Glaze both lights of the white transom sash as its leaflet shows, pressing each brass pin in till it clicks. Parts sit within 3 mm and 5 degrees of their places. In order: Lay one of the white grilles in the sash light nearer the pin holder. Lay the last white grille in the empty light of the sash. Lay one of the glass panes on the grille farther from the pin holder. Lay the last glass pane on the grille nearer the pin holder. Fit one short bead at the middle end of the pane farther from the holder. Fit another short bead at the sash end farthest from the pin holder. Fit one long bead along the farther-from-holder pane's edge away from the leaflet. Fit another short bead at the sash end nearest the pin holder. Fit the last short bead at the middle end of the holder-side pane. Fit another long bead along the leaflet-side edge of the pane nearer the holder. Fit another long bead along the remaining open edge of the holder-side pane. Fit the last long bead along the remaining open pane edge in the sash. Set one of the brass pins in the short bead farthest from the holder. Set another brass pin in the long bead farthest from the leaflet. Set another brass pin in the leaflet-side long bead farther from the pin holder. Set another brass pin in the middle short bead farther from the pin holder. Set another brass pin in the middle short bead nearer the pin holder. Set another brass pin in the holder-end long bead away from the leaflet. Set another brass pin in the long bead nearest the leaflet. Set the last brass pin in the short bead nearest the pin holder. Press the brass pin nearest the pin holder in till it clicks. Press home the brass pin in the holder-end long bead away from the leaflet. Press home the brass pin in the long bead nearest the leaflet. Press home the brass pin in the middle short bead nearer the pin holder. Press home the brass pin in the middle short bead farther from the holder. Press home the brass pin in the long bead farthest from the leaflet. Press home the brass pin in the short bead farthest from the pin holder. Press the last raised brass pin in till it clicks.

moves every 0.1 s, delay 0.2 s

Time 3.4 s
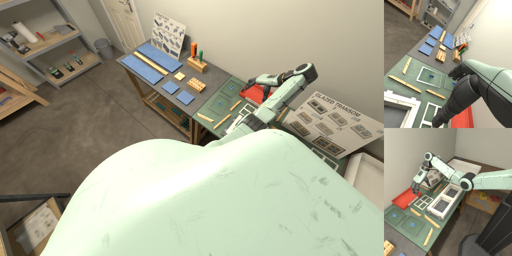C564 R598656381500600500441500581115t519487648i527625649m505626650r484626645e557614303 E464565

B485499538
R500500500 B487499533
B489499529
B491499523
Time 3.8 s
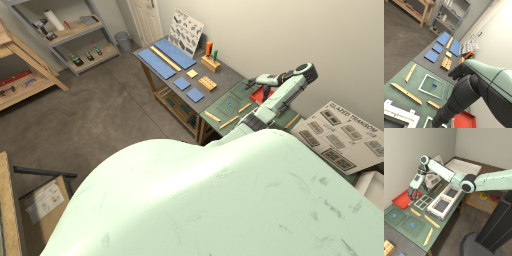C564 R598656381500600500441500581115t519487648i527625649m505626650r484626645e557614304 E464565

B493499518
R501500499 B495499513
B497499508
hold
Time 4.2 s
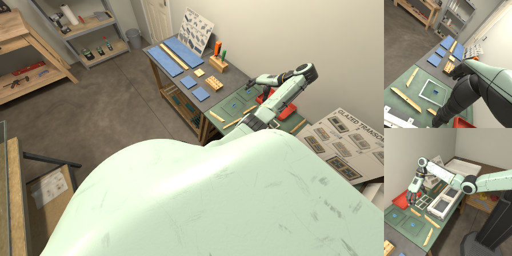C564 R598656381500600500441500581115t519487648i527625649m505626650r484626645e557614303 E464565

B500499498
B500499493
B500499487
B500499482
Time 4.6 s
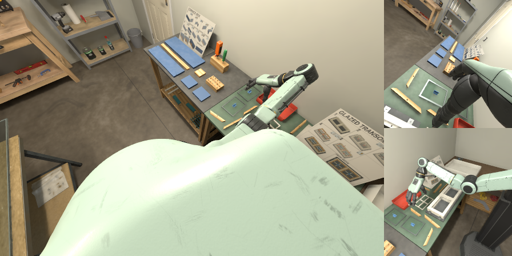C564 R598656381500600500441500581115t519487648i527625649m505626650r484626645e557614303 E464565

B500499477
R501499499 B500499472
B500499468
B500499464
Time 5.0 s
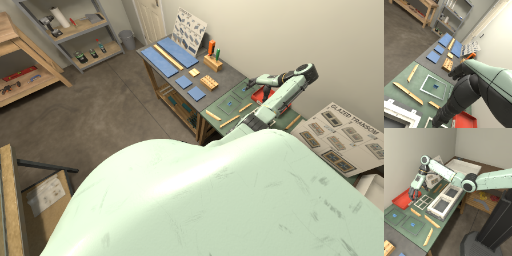C564 R598656381500600500441500581115t519487648i527625649m505626650r484626645e557614303 E464565

R500500500 B500499459
B500499455
B500499452
R500500499 B499499449
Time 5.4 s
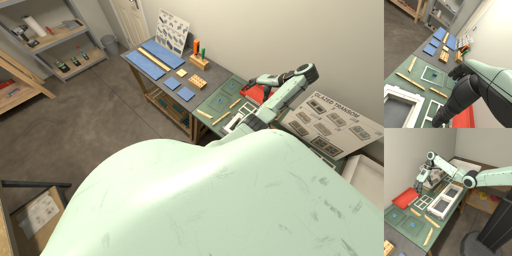C564 R599656381500600500441500581115t519487648i527625649m505626650r484626645e556613304 E464565

B499499445
B500499441
B500499439
R500500500 B499499438
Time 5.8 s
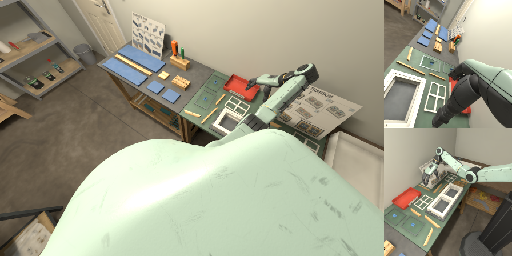C564 R599656381500600500441500581115t519487648i527625649m505626650r484626645e557614303 E464565

B499499435
B499499433
B499499432
B499499430
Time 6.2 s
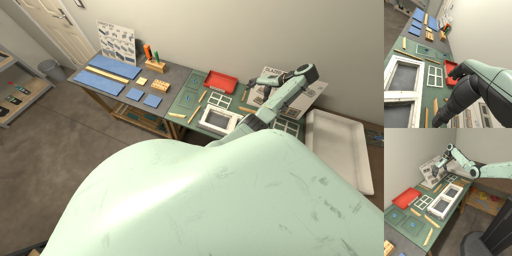C564 R599656381500600500441500581115t519487648i527625649m505626650r484626645e557613303 E464565

B499499430
B499499430
B499499430
B499499430
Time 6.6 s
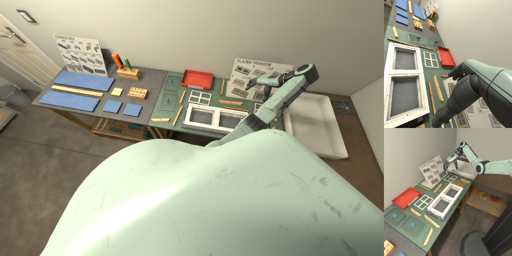C564 R599656381500600500441500581115t519487648i527625649m505626650r484626645e557613303 E464565

B499499431
B499499432
B499499433
B499499435
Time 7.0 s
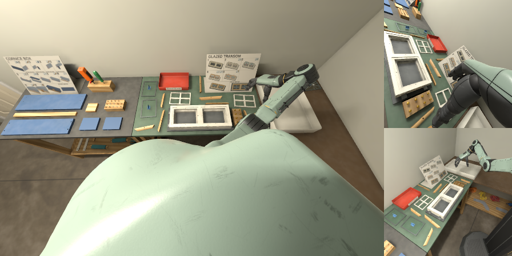C564 R599656381500600500441500581115t519487648i527625649m505626650r484626645e557613303 E464565

B499498437
B499498440
B498498443
B498498446
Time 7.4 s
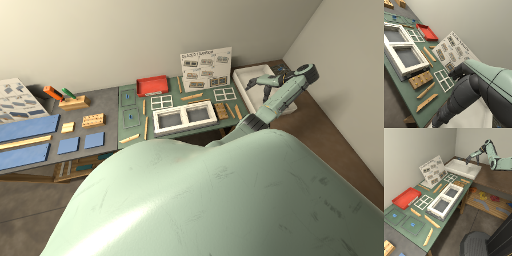C564 R599656381500600500441500581115t519487648i527625649m505626650r484626645e557613303 E464565

B499498447
B499498451
B498498456
B498498460
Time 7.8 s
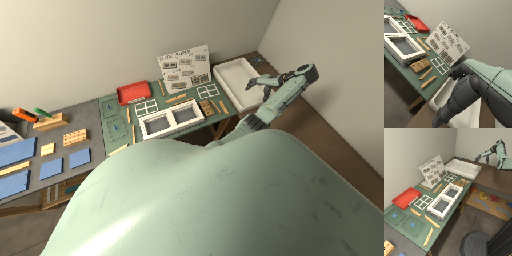C564 R599656381500600500441500581115t519487648i527625649m505626650r484626645e556613304 E464565

B499498463
B499498467
R499500501 B499498473
B499498477
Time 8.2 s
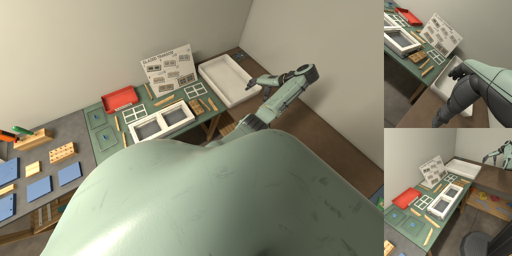C564 R599656381500600500441500581115t519487648i527625649m505626650r484626645e557613303 E464565

B499498482
R499499500 B499498487
B499498491
R499500500
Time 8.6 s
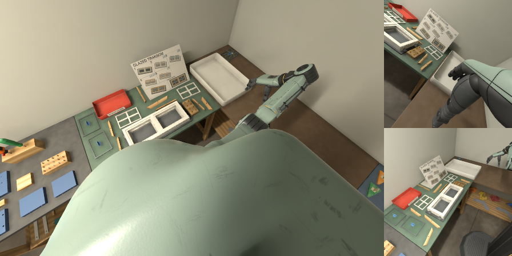C564 R598656381500600500441500581115t519487648i527625649m505626650r484626645e557613303 E464565

hold
hold
B500500500 E501500
E516499
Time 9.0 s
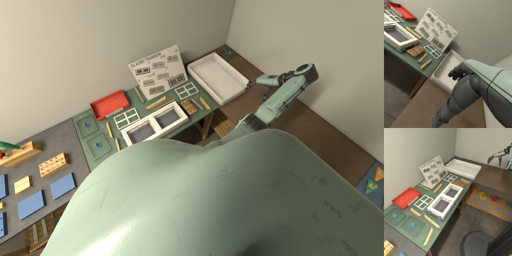C564 R598656381500600500441500581115t519487648i527625649m505626650r484626645e557614303 E464565

E545497
E579494
E603492
E610492
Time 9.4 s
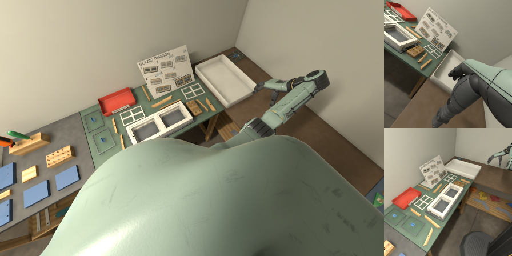C564 R620656363500600500455500589115t519487648i527625649m505626650r484626645e567614293 E473564

E597493
E567495
hold
hold
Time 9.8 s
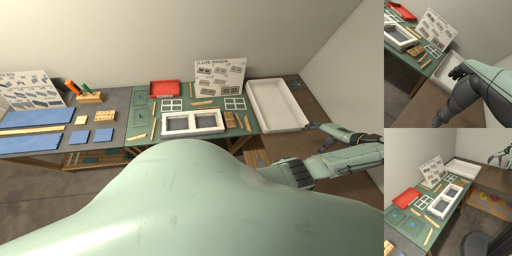C562 R662656301500600500496500600115t519487648i527625649m505626650r484626645e585614259 E497562

hold
hold
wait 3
Ri499500500m500497500
Ri497500500m500477497r500485501
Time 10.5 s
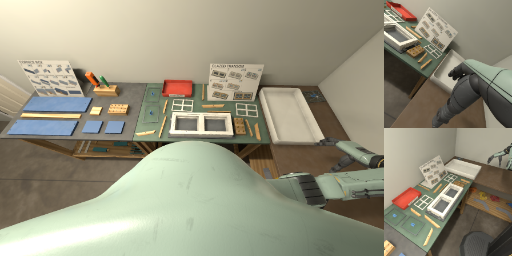C562 R665657293500600500501500600115t519487648i527625649m505626650r484626645e586614255 E500562

Ri495500500m501444479r500454492
Ri494500499m502435451r502428461
Rm502455447r503441442
Rm502483464r503472449
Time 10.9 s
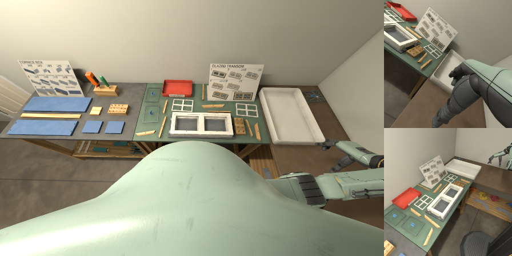C562 R665657293500600500501500600090t519487648i522623649m506569627r484576635e586614255 E500562

Rm501497486
Rm500500495r500499492
Rt500501500i499501500m500500498r500501495
R493497504t500504501i499497500r500501496
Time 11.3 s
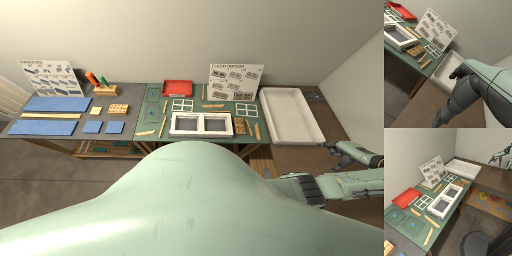C562 R665657293500600500501500600080t520487648i520620650m508553590r487547583e586614255 E500562

R485493510t500507501i499494500
R474492519t500509501i500491500
R465493526t500510501i500491500
R457495531t500510500i500490500
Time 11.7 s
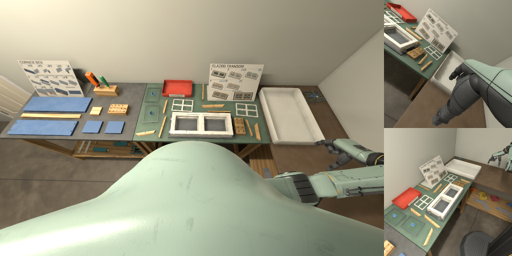C562 R659654297500600500501500600070t520494649i519613650m508552590r487549580e581620257 E500562

R452496535t500511500i500490497
R448497538500501501500t500510499i500489491
R447498539t500508497i500496496
R447498539t500509490i500497493
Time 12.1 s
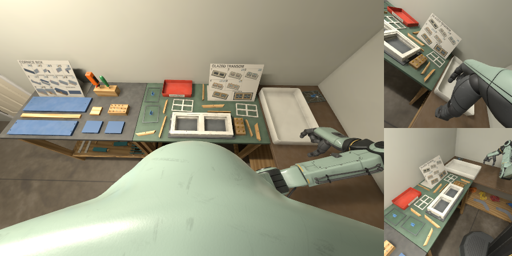C562 R639652312501600500502500600049t520507649i520599647m508552590r487549580e569634264 E500562

R446499538t501508498i501494498m500500499r500500499
R446499538t499497503i500500499m501500500r500500499
R447499539t500497502i500501499m500500501r500499500
R447499539t500502494i500502500m500500501r500500501
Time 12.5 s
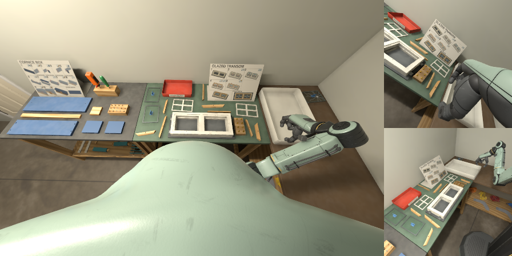C562 R615651329501600500502500600039t520516646i520594642m508552589r487549579e555643271 E500562

R447500539500501501500t501514499i501489498m500500498r500500499
R447500538t499499500i500500499m500500499r500501500
R447500538t499498496
R447501538t500502496i500499500m500500499r500500499
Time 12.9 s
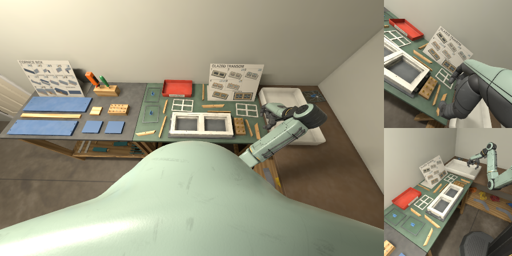C562 R592651346500600499503501600031t520521645i520590640m508552589r487548579e542648278 E500562

R447501538t501513496i502489498m500500496r500500496
R448501538t500498498i500502500m500500501r500500501
R450502537501500500500
R455503532
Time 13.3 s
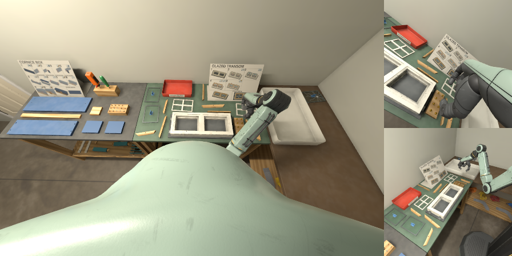C562 R569651363500600499503501600026t520525640i521587639m508552587r487549577e531650285 E500562

R466504524
R479503515
R491502506501500501500
hold
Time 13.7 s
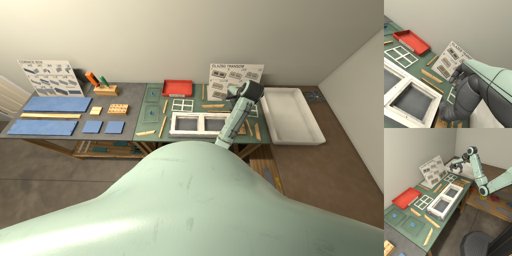C562 R554653374501600499503501600038t520516639i520596640m508552590r487549580e524651289 E500562

hold
hold
R510499501500504500500t501503495i501497495
R523499503500509500500t502506490i502494490
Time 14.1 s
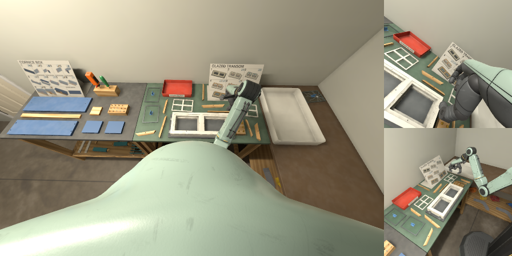C562 R553653375500600500504500600039t520516639i520596640m508552590r487549580e524651288 E500562

R540503504500515500500t502509491i502492492
R553509505500520500500t501504495i501496496
R559513506501522500500t500503498i500497499
R560516506501523499500i500497499
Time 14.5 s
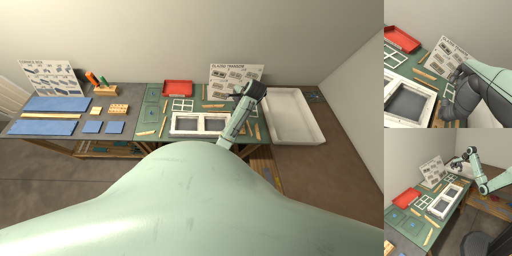C562 R573655377499600500529501596026t522525629i522588631m508552590r487549580e528649290 E500562

R560519506500523498500
R559522506500522498500t500502500
R558527506501522499500i500499500r500500499
R556531506501521499500t501504499i501496499m500500497r500500497
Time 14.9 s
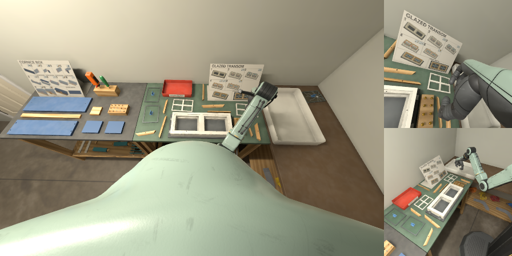C562 R596663379499600499556501583024t522526628i522585630m508552590r487549580e536645292 E500562

R549536505501519498500t501500500i500499500m499500500r500499500
R540539504501516498500t501500500i500501500m500500501
R525535502501510498500t500499501
R511526502501505498500
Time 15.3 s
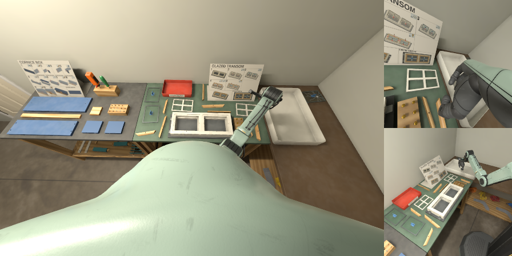C562 R617679381498600500577502564021t522528628i523583630m508552589r487548579e542640296 E500562

R502515501
hold
hold
B501500500
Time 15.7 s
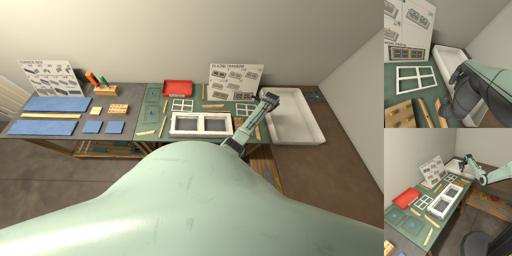C562 R620686381499600501579500561022t522527629i523585630m508552590r487548580e543640296 E500562

B508500500
R500500500 B521500500
B534500501
B544500502
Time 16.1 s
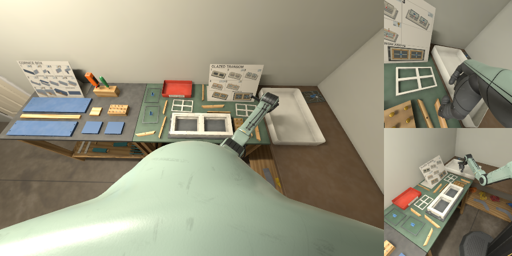C561 R620685382500600501579499561022t522527629i523585630m508552590r487548580e542640298 E500562

B548500502
B547500501
B540500500
B528500500
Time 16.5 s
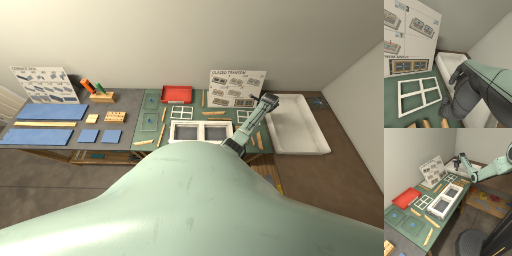C562 R620686381500600500579500561022t522527629i523585630m508552590r487548580e542640294 E500562

B514500500
hold
hold
hold
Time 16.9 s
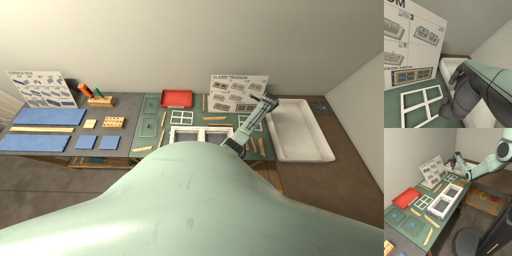C562 R620686381500600500579500561022t522527629i523585630m508552590r487548580e542640295 E500562

hold
hold
hold
hold
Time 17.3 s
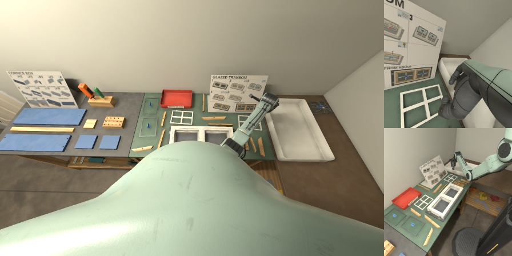C562 R620686381500600501579500561022t522527629i523585630m508552590r487548580e542640295 E500562

hold
hold
hold
R500503501
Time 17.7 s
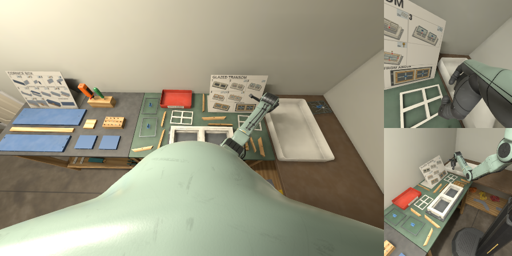C561 R620686382500600501579500561022t522527629i523585630m508552590r487548580e542640296 E500562

R500508500e500508500
R500515499e500517500
R500521499e500522500
R500526501e500522500
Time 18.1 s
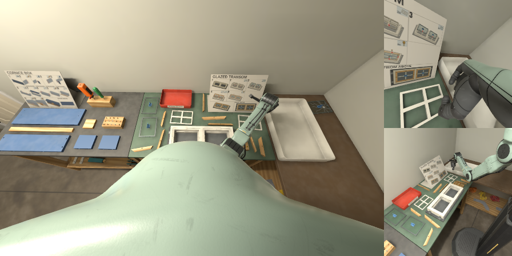C562 R620686381500600501579500561022t522527629i523585630m508552590r487548580e542640296 E500562

R500527501e499522500
R500523500e500521500
R499519499e500521500
R499520499e500521500
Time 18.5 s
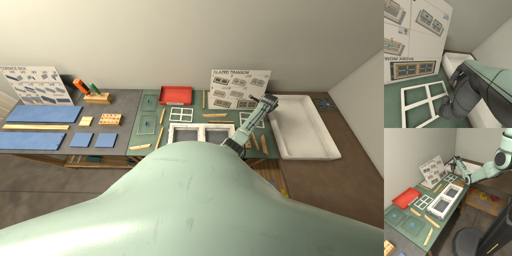C562 R620688381500600501579500561022t522527629i523585630m508552590r487548580e542640295 E500562

R500520500e500520500
R500519501e500519500
R500518500e500519500
R500518500e500519500
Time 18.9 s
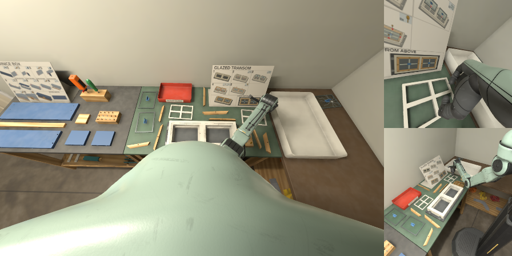C562 R620688381500600501579500561022t522527629i523585630m508552590r487548580e542639295 E500562

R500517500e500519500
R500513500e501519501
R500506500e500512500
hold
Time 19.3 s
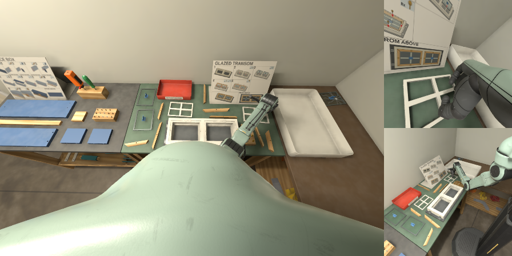C562 R620686381500600501579500561022t522527629i523585630m508552590r487548580e542640295 E500562

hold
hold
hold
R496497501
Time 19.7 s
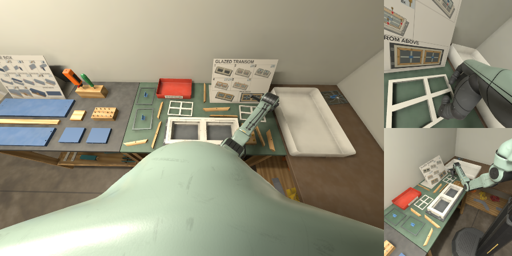C562 R620685381500600501579500561022t522527629i523585630m508552590r487548580e542640296 E500562

R492493502
R484495505
R479500506
R482506505499500500500
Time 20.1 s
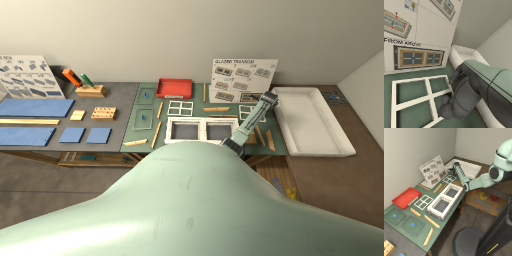C562 R617684383500600501579500561022t522527629i523585630m508552590r487548580e540641296 E500562

R489509504
R496506502
hold
R500500500
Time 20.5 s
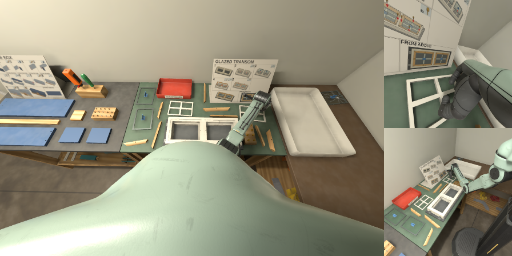C562 R611686384500600500579500561022t522527629i523585630m508552590r487548580e537642296 E500562

hold
R499501500
R500508500500499500500
R500515500
R500520500
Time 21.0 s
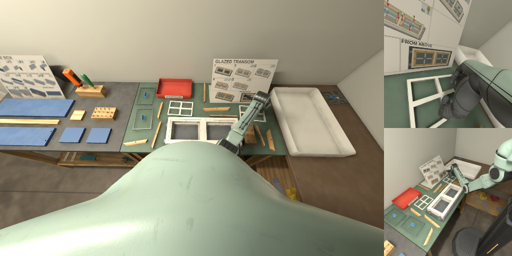C562 R611688384500600500579500561022t522527629i523585630m508552590r487548580e537643295 E500562

R500520500t500502500i500499501
R500516500t500505500i500496501
R500511500i501495500
R500506500t500504500i501495500
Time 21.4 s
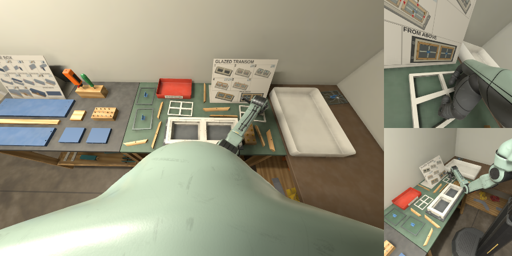C562 R611696384500600500579500562020t522529629i523583631m508552590r487548580e537643295 E500562

Ri501495500
Ri500495500
Rt500502500i500495500
Rt500503500i500498500
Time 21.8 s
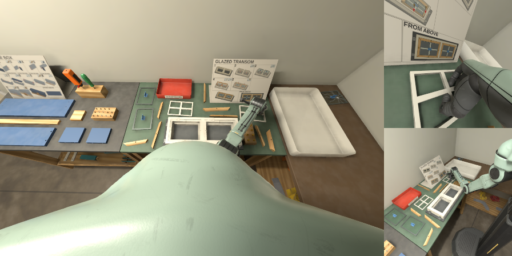C562 R612697384500600500579500562013t522533629i524577631m508552590r487548580e537643295 E500562

Rt500500499i500499499m500500499
Rt500503498i500497498m500500497r500501497
Rt500505497i501494497m500499496r500500496
Rt501504498i501496498m500500496
Rt500502499i500496499m500500496r500500496
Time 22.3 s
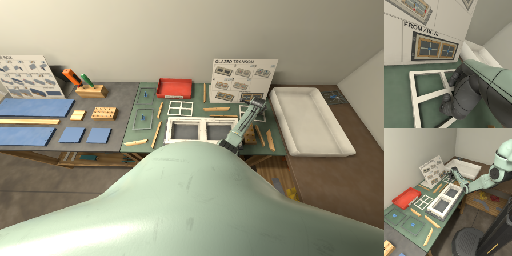C562 R611697384500600500579500561011t522534629i524575630m508553588r487548578e537643295 E500562

R500499500m500500496
R500493500m500500496r500500497
R499485499i501496499m500500496r500501497
R497476498
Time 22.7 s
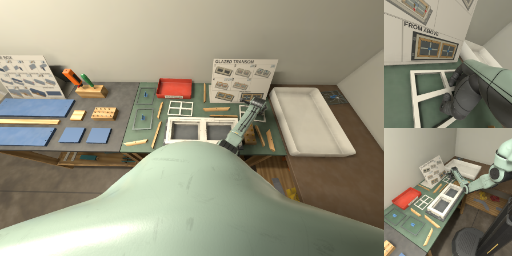C562 R611697384500600500579500562010t522535629i524575630m508552583r487548574e537643295 E500562

R493469495
R483465489500499500500m500501499r500501498
R474463484t500503498i500495498m500501498
R466467478500499500500t501504498i501494497m500501498r500501498
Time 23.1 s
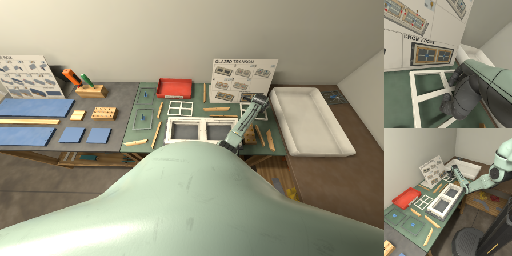C562 R609686383500600500579499562010t522535629i524575631m508552579r487549571e535645293 E500562

R460473474499498501500t500505498i501493497m500501498r500501498
R454480470499498501500r500501498
R451485468499498501500t500506497i501492497m500500499
R448491466499498501500m500500499
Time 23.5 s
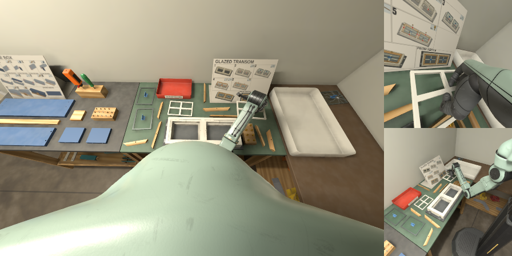C562 R591671371501600501577498564011t522535629i524575631m508554577r487551568e525653284 E500562

R447495466498497501500
R447500466498497501500
R447505466499498501500
R450512468499498502500
